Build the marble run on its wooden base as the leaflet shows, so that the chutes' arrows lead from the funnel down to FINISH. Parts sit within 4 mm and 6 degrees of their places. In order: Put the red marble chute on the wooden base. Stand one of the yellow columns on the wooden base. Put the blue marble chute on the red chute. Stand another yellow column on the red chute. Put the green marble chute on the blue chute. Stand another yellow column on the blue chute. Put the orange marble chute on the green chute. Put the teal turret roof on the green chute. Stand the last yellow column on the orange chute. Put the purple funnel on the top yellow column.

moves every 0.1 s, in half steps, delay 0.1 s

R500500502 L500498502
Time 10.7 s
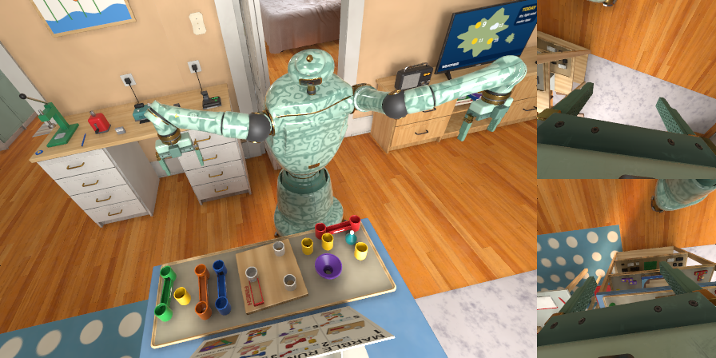C544 R407652424500600500596500528110e476615421 L661658435500600500596500528110e594626449

L500500500
hold
Re500498500 Le498498500
R500500500e500496500 Le500496502
Re502496500 Le498494502
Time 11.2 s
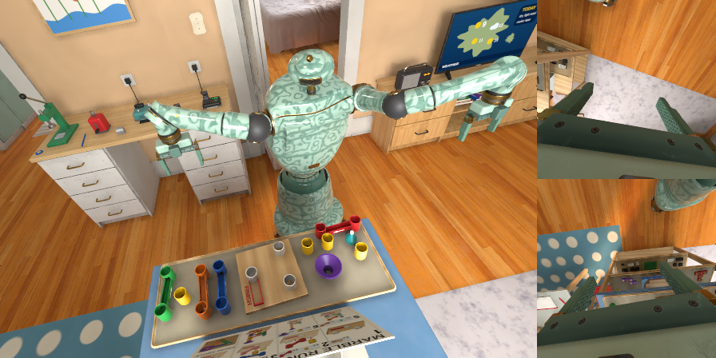C544 R407652424500600500596500528110e476615421 L661658434499600500596500528110e594626449

Re502498498 L500500502e498494502
Re502498498 Le498494502
Re502494500 L500500500e497490505
Re502494500 Le497490505
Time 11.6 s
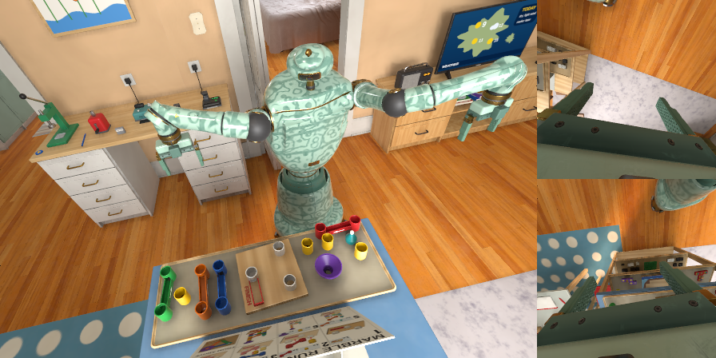C544 R407652423500600500596500528110e477614421 L661658434499600500596500528110e594625450

Re502494500 Le497490507
R500500500e502494500 Le497488507
Re502494502 Le497488508
Re502494502 Le499488508
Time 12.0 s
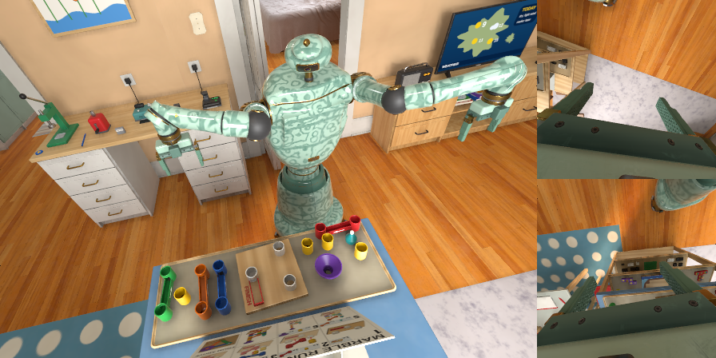C544 R407652424500600500596500528110e477612421 L661658434499600500596500528110e593622451

Re501492504 Le497484510
Re501494504 Le497482510
R500500500e501494504 Le499484510
Re501494506 L502500500e499484510
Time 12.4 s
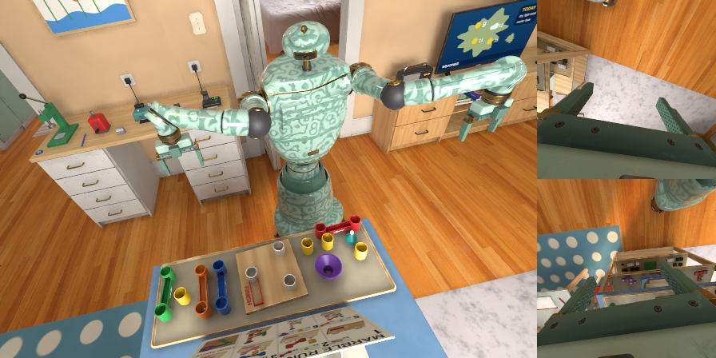C544 R407652424500600500596500528110e477611422 L661658435499600500596501528110e593619453

Re501492506 Le499484510
Re501494506 Le499486510
Re501494508 Le499484510
R500498500e501494508 Le500482512
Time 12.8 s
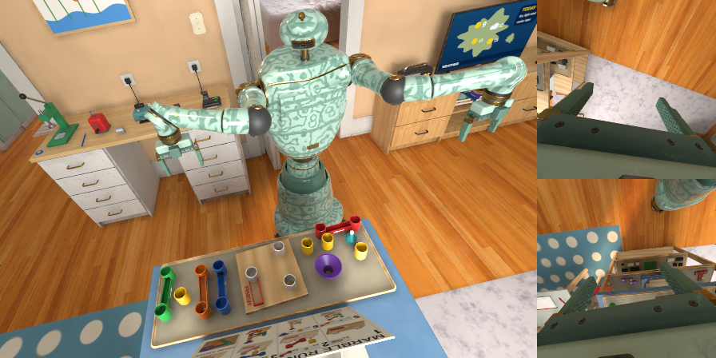C544 R407652424500600500596500528110e478610423 L661658434499600501596501528110e593616455

Re501494508 Le500482512
Re501494508 L500498502e500482512
Re501494510 L500498500e500484512
R498498500e501492510 Le500482512
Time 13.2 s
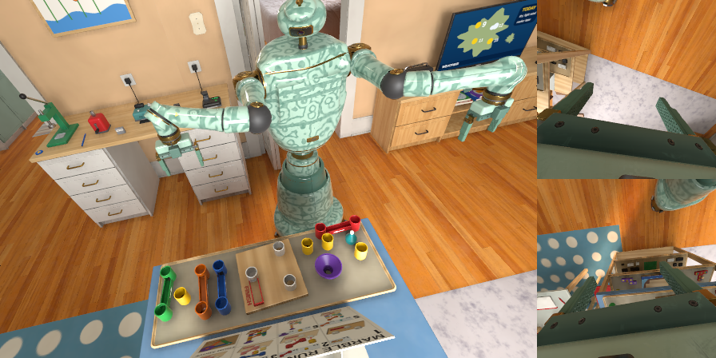C544 R407652424500600500596500528110e478608425 L661658435499600500596501528110e593612458

Re501494510 Le502482512
Re501494510 Le502482512
Re502494512 L500498500e502482512
R500498500e502494512 L500498502e502482512
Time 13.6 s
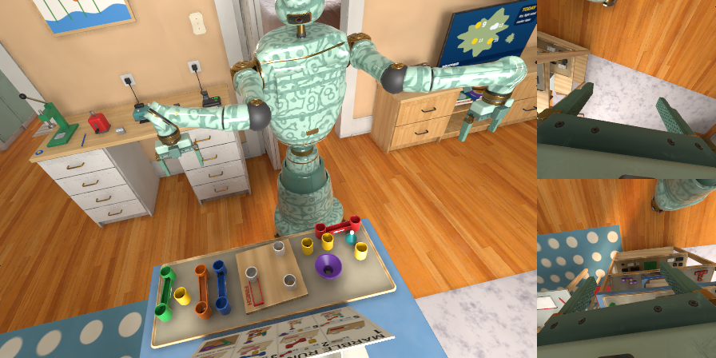C544 R407652424500600500596500528110e478607427 L661658434499600500596501528110e594608461

Re502494512 Le502482512
R500498502e501496510 Le501484510
Re501496510 L500498500e501488508
R500498500e501496508 Le501490506
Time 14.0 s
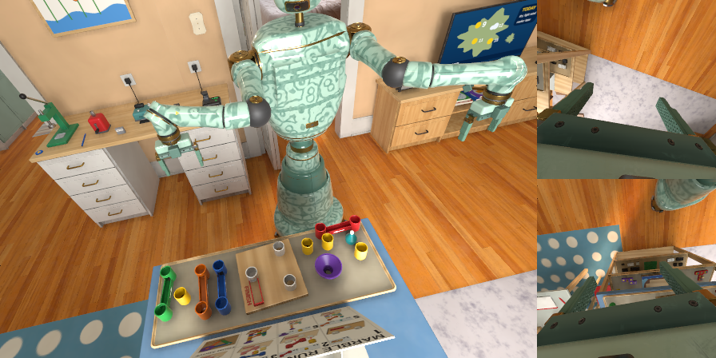C544 R407652424500600500596500528110e478606429 L661658435499600500596501528110e594604463

Re501494506 Le501490506
hold
Re501498504 L500496502e501494504
hold
